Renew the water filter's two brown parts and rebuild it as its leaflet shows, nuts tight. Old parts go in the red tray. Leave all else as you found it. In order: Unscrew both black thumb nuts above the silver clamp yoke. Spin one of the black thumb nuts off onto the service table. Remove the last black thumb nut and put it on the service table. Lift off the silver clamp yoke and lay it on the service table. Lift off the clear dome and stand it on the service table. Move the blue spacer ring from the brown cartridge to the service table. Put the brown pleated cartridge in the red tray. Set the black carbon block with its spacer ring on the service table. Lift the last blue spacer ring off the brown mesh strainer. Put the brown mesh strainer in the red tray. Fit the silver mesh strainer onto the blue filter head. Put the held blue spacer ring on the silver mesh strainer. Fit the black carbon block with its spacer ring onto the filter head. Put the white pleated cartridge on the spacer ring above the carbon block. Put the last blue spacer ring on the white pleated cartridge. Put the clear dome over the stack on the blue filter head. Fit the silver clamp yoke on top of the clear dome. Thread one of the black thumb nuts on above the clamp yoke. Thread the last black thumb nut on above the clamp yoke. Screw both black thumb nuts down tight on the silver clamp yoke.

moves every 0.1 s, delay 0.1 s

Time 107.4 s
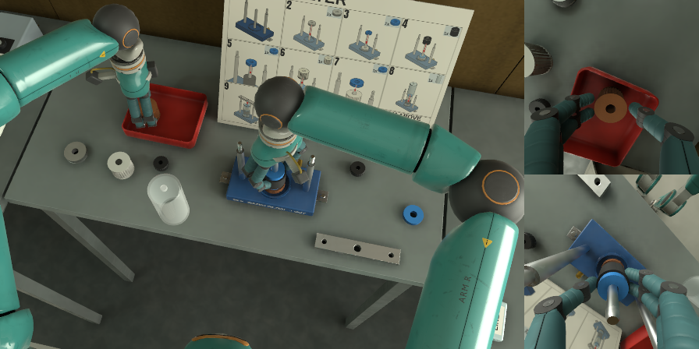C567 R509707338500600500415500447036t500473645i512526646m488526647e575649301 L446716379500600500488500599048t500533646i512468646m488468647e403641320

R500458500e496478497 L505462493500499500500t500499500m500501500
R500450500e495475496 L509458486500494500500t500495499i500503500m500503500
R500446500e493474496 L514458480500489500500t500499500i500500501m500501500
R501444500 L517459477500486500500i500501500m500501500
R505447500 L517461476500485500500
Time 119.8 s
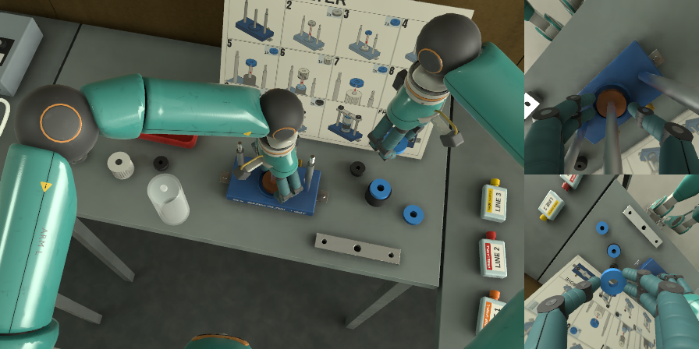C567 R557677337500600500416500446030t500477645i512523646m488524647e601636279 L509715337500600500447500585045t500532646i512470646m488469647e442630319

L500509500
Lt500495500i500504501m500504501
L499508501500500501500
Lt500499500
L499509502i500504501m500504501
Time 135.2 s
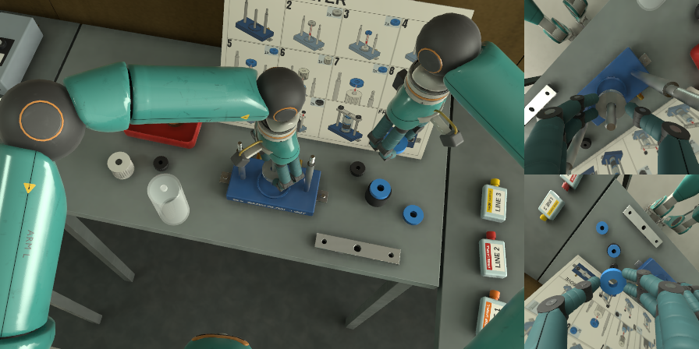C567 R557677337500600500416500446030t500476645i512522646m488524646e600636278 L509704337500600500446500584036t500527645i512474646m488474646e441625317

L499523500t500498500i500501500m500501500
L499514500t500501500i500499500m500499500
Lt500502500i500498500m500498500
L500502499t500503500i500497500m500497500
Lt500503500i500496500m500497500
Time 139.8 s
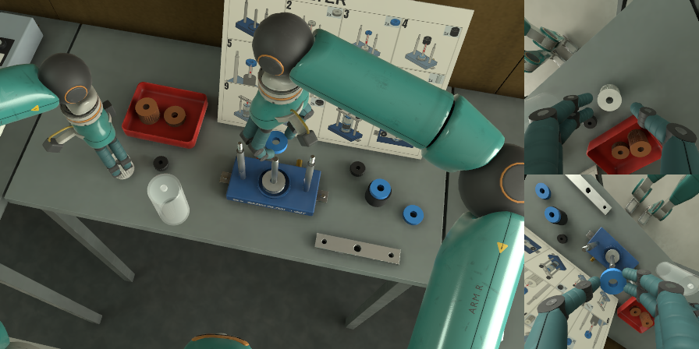C567 R509677338500600500416500446030t500476646i512523646m488524647e571632298 L433707348500600500440500580052t500535645i512466646m488466647e378629302

R501527500 L505520502
R501534499 L502523501t500496500i500504500m500504500
R501538499 L500520500t500492500i500507500m500506500
R500539499e506516502 L500512500t500496500i500503500m500503500
R500539500501500501500e505516502 L500505499t500498500i500502500m500503500
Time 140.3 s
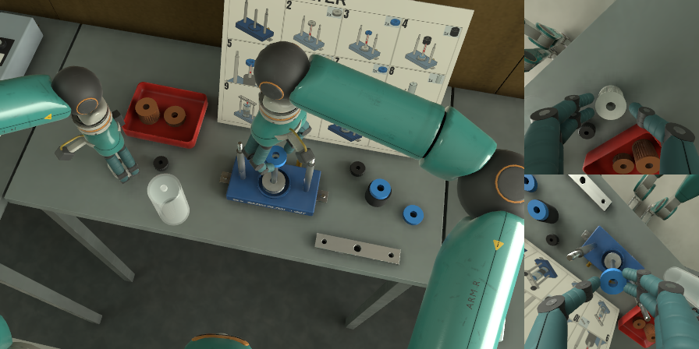C567 R509691338500600500416500446030t500476646i512523646m488524647e573640300 L435717349501600500440501580046t500532645i512469646m488469647e381631305

R500538500e503518503 Lt500495500i500505500m500505500
R500536500e501516503 L500500500t500495500
R499532499t500504499i500498500m500497499e500515503 Lm500504500
R500522500t500501500i500499500m500499500 Lt500498499i500501499m500501499
R500512500t500499500i500501500m500501500 Lt500494498i500504499m500504499
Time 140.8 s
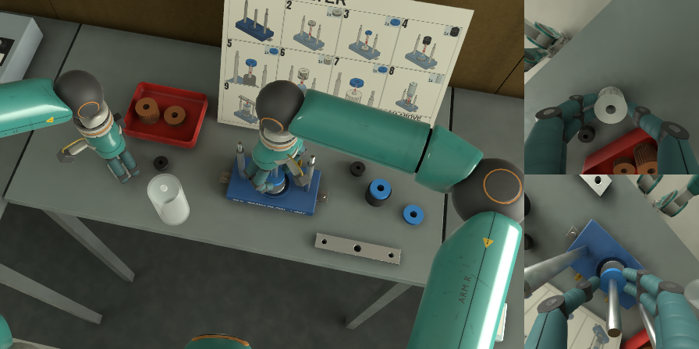C567 R509711338500600501416500446030t500476646i512523646m488524647e575648301 L435718349501600500440501580038t500528646i512473647m488474647e381631306

R500505500500500500500t500498500i500502500m500502500 Lt500493498i500505499m500505499
Rt500497500i500504500m500503500 Lt500493498
Rt500496500i500505500m500504500 Li500506499
Rt500495500m500504500 Lm500505499
Ri500503500
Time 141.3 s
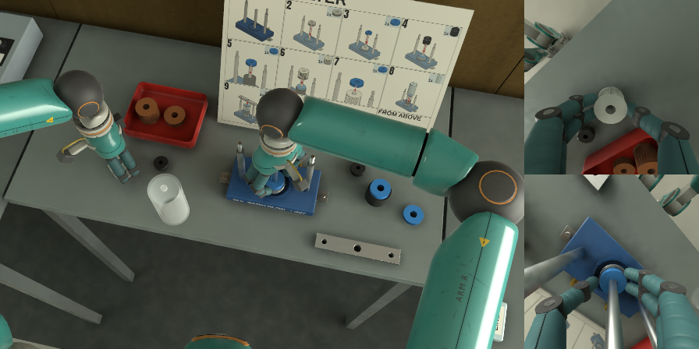C567 R509714338500600500416500446037t500473646i512526646m488527647e575650301 L435718349501600500440501580037t500527645i512473646m488474646e381632306

hold
hold
hold
R500493500 L500495500
R500483500 L500489500
R500469500 L503477500
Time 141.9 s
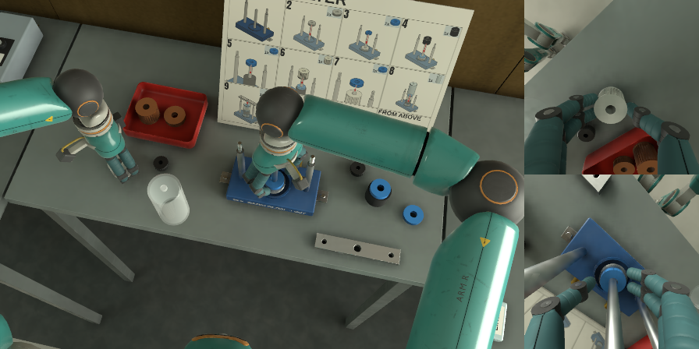C567 R509712338500600500416500446043t500469646i512529646m488530647e575650301 L435717349501600500440501580036t500527645i512473646m488474646e381631305

R500457500 L507466499
R500450500 L514458498
R501449500t500497500i500504500m500504500e496473495 L521456498500502500500e511481498
R509451500t500496500i500505500e501474492 L525456497e516479500
R520455499e509478488 L526456497500503500500e510487500
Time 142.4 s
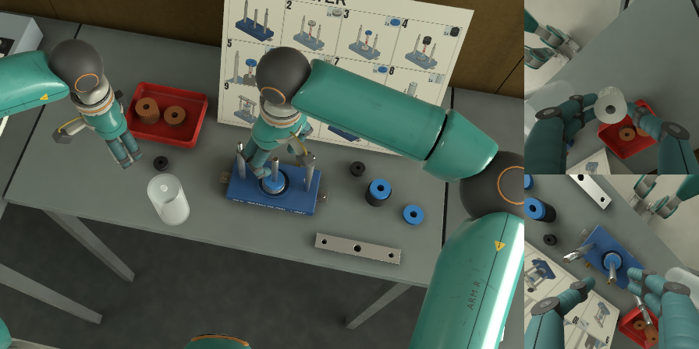C567 R510688338500600501416500446046t500468646i512531646m488531647e574639299 L442697348501600500442500581036t500527645i512473646m488474646e382625303

R534467498 L525458497e518483501
R544479497 L523462497500502501500
R550495496 L519470498500503501500
R550508495 L512481499500503500500
R546521496e533509478 L505491500
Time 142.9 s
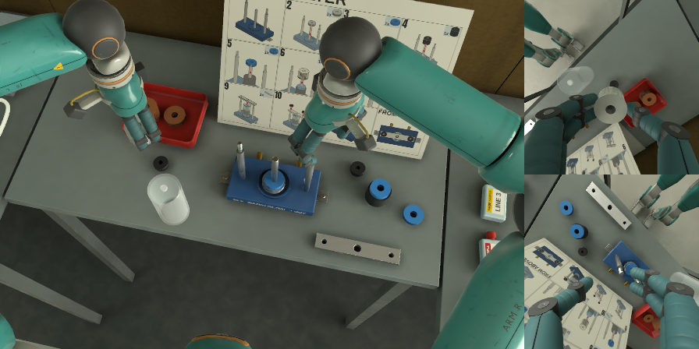C567 R531677336499600501416500446051t500465646i512534646m488533647e586634291 L453678346500600500446500584036t500527645i512473646m488474646e391616304

R541530497
R536536497
R534541497 L500502500
R530541497
R526539498
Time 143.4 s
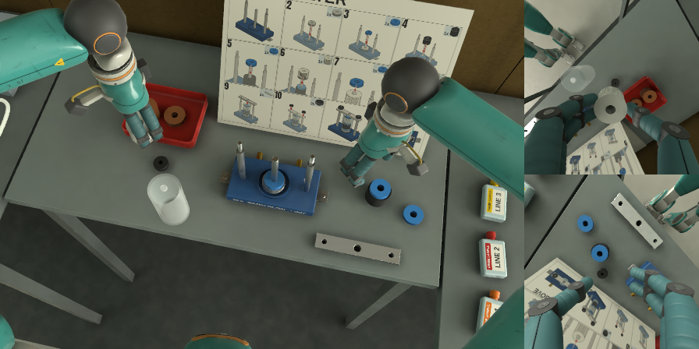C567 R551694334499600500416500446051t500465646i512534646m488533647e601641280 L454676346500600500446500584036t500527645i512473646m488474646e392615304

R519530498
R512519499
R505509500
R501503500
hold
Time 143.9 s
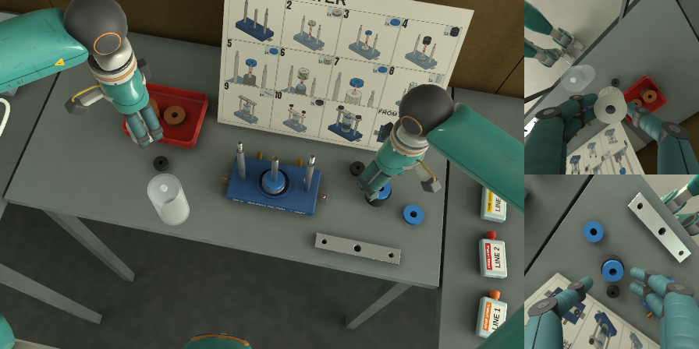C567 R559706333499600500416500446051t500465646i512534646m488533647e607647275 L454676346500600500446500584036t500527645i512473646m488474646e392615304

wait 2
R499506500
R499514499500500499500
R500523499e500506502
R500527499t500505500i500496500m500495500e500507502
R500522500t500506500i500490500
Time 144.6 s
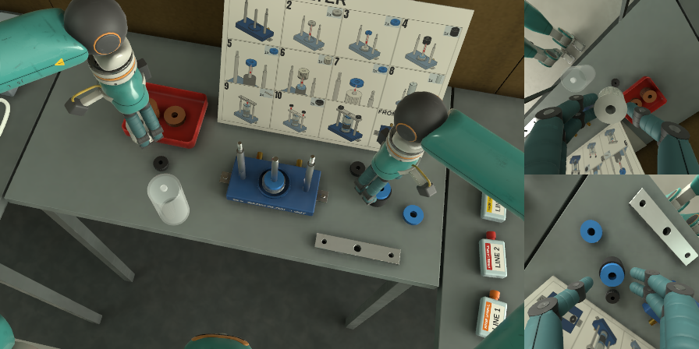C567 R558712333500600500416501446051t500465646i512534646m488533647e607649275 L454676346500600500446500584036t500527645i512473646m488474646e392615304

R500513500i500494500m500495500
R500506500t500506500i500495500m500494500
Rt500503499i500499500m500498499
Rt500504499i500497500m500498499
Rt500507498i500494499m500496499
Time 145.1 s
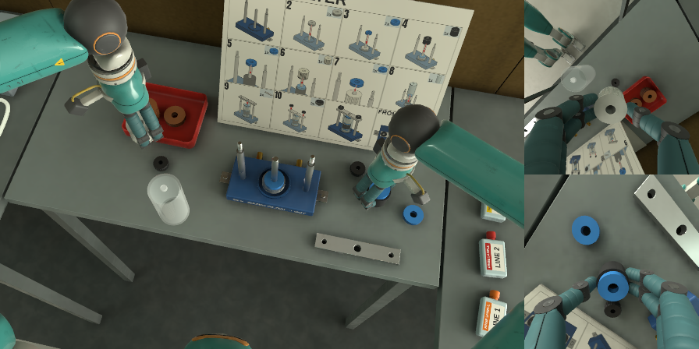C567 R558718333501600500416501446038t500472646i512527647m488527647e607651276 L454676346500600500446500584036t500527645i512473646m488474646e392615304

Rm500495499
Rt500507498i500494498m500495499
Rt500507498i500493498m500495499
hold
Ri500494499
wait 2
R500495500
R500487500
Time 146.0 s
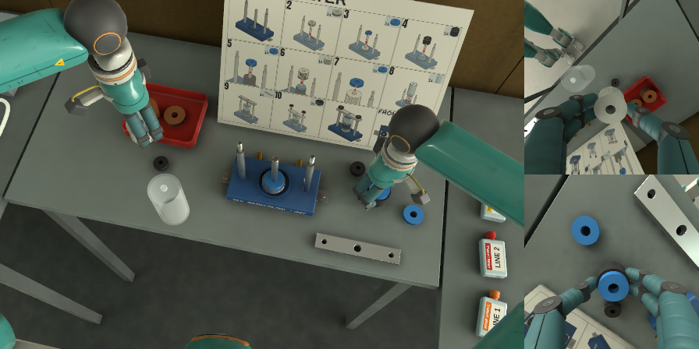C567 R558718333501600500416501446036t500473645i512526646m488526646e607651276 L454676346500600500446500584036t500527645i512473646m488474646e392615304

R499473500
R497460501
R494452501
R489448501e491478505
R480450502499500500500e485479511
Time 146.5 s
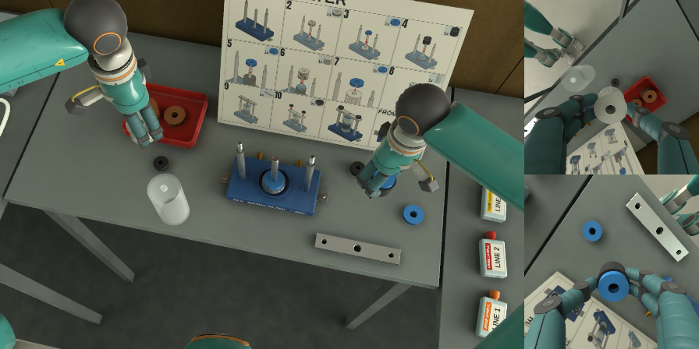C567 R557702333500600501416501447036t500473645i512526646m488526646e606646276 L454676346500600500446500584036t500527645i512473646m488474646e392615304

R471454503e480480516 Le500498499
R463462504e474483521
R457467505e471485522
R452473505e466486524
R450480504e465489523
